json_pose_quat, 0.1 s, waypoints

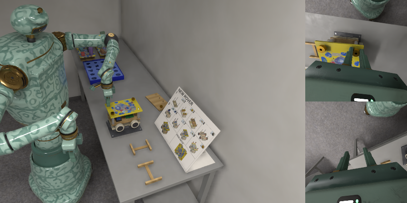R 373 -368 222, 1 0 -100, -26 97 0, 42. L 390 78 175, 0 0 -100, -41 91 0, 20. Base. Camera 744 -973 1008, -6 80 -59, 99 12 6
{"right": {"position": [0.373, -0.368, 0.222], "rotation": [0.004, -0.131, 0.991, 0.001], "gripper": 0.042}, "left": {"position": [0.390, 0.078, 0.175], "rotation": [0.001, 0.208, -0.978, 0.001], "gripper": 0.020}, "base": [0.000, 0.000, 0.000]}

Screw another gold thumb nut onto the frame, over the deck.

{"right": {"rotation": [0.006, -0.138, 0.990, 0.004]}, "left": {"position": [0.391, 0.079, 0.175], "rotation": [0.001, 0.018, -1.000, 0.001], "gripper": 0.010}}
